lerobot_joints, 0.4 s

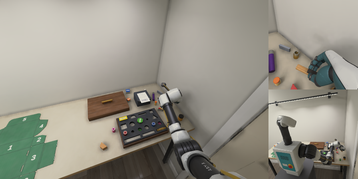R joints 29 17 69 -12 -67 71, 594 -445 86, 29 11 -95, 38 -92 1, 8, tips 15 36 124, 24 59 125, 6 60 125, -10 42 56, -22 42 51. Torso joints 442. Base. Camera 76 -26 706, 75 -19 -63, -25 -97 0
{"j1.pos": 29.5, "j2.pos": 16.9, "j3.pos": 68.5, "j4.pos": -11.9, "j5.pos": -67.0, "j6.pos": 71.0, "grip.pos": 9, "thumb_x.pos": 15.3, "thumb_y.pos": 35.7, "thumb_z.pos": 124.2, "index_x.pos": 23.6, "index_y.pos": 58.5, "index_z.pos": 125.1, "middle_x.pos": 5.8, "middle_y.pos": 59.9, "middle_z.pos": 125.0, "ring_x.pos": -10.4, "ring_y.pos": 41.9, "ring_z.pos": 56.0, "little_x.pos": -21.9, "little_y.pos": 41.7, "little_z.pos": 50.8, "t1.pos": 441.9, "forward.pos": 0.0, "left.pos": 0.0, "turn_left.pos": 0.0}

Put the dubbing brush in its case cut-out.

{"j1.pos": 19.0, "j2.pos": 17.6, "j3.pos": 87.9, "j4.pos": -2.1, "j5.pos": -72.1, "j6.pos": 55.0, "grip.pos": 0, "thumb_x.pos": 16.0, "thumb_y.pos": 48.0, "thumb_z.pos": 120.4, "index_x.pos": 22.6, "index_y.pos": 52.7, "index_z.pos": 123.2, "middle_x.pos": 6.2, "middle_y.pos": 54.0, "middle_z.pos": 122.9, "ring_x.pos": -10.6, "ring_y.pos": 42.1, "ring_z.pos": 55.9, "little_x.pos": -21.4, "little_y.pos": 41.7, "little_z.pos": 50.6, "t1.pos": 441.9, "forward.pos": 0.0, "left.pos": 0.1, "turn_left.pos": 0.0}
